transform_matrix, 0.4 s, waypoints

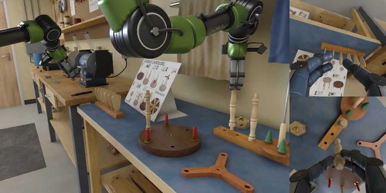R 633 -302 216, -1 -1 -100, -86 -52 1, 11, tips 0 -14 144, 12 13 146, -12 15 146. L 359 308 232, 50 3 -87, -1 100 3, 17, tips 0 18 146, 12 -17 146, -12 -17 146. Base. Camera -72 -590 361, 68 69 -24, 71 -70 -3
right matrix: 0.518 -0.855 -0.008 0.633 -0.855 -0.518 -0.011 -0.302 0.005 0.013 -1.000 0.216; gripper: 0.011; thumb: 0.000 -0.014 0.144; index: 0.012 0.013 0.146; middle: -0.012 0.015 0.146
left matrix: -0.868 -0.006 0.497 0.359 0.010 0.999 0.031 0.308 -0.497 0.032 -0.867 0.232; gripper: 0.017; thumb: 0.000 0.018 0.146; index: 0.012 -0.017 0.146; middle: -0.012 -0.017 0.146
base: 0.000 0.000 0.000

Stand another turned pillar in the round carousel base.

right matrix: 0.503 -0.864 -0.030 0.492 -0.864 -0.502 -0.024 -0.236 0.006 0.038 -0.999 0.237; gripper: 0.000; thumb: 0.000 -0.003 0.139; index: 0.012 0.004 0.142; middle: -0.012 0.003 0.142
left matrix: -0.867 -0.006 0.498 0.359 0.010 0.999 0.030 0.309 -0.498 0.032 -0.867 0.232; gripper: 0.018; index: 0.012 -0.017 0.147; middle: -0.012 -0.017 0.147
